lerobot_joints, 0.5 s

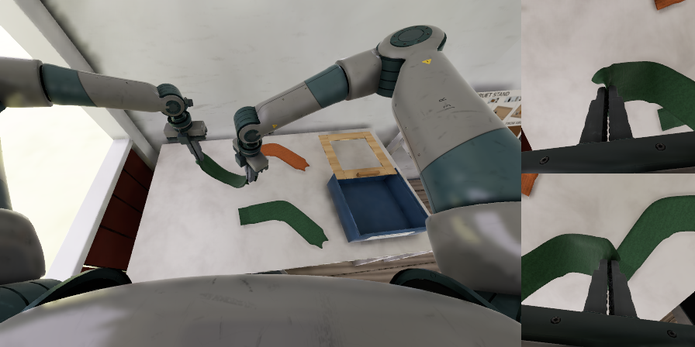R joints 96 10 -112 113 -95 66 -24, 476 39 204, 4 4 -100, -80 -60 -5, 4. L joints 102 43 -123 107 92 -62 65, 577 251 201, 1 -3 -100, 5 -100 3, 4. Torso joints 843. Base. Head 0 56. Camera 125 1 756, 56 0 -83, 0 -100 0
{"right_j1.pos": 96.2, "right_j2.pos": 9.8, "right_j3.pos": -112.5, "right_j4.pos": 112.5, "right_j5.pos": -95.5, "right_j6.pos": 66.3, "right_j7.pos": -23.5, "right_grip.pos": 3, "left_j1.pos": 101.8, "left_j2.pos": 42.8, "left_j3.pos": -122.8, "left_j4.pos": 107.4, "left_j5.pos": 91.5, "left_j6.pos": -62.0, "left_j7.pos": 64.5, "left_grip.pos": 3, "t1.pos": 842.5, "forward.pos": 0.0, "left.pos": 0.0, "turn_left.pos": 0.0, "pan.pos": 0.1, "tilt.pos": 56.0}

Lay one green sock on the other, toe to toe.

{"right_j1.pos": 97.7, "right_j2.pos": 25.0, "right_j3.pos": -118.0, "right_j4.pos": 129.6, "right_j5.pos": -103.2, "right_j6.pos": 65.2, "right_j7.pos": -24.4, "right_grip.pos": 4, "left_j1.pos": 100.1, "left_j2.pos": 31.9, "left_j3.pos": -120.9, "left_j4.pos": 116.8, "left_j5.pos": 85.9, "left_j6.pos": -61.1, "left_j7.pos": 90.4, "left_grip.pos": 5, "t1.pos": 843.4, "forward.pos": -0.1, "left.pos": 0.0, "turn_left.pos": 0.0, "pan.pos": 0.1, "tilt.pos": 56.0}
